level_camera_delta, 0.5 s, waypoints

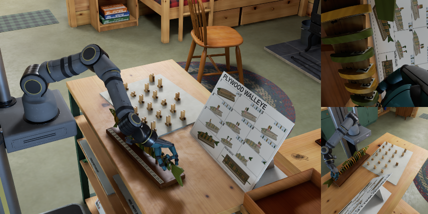R 35 983 1168, 31 83 -46, 83 0 55, 24, tips 13 14 105, 12 65 106, 5 36 63. Base. Camera 1059, 0 53 85, 100 0 0

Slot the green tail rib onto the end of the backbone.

R500500500500500500557t500475499i505524499m498550543 B500500500
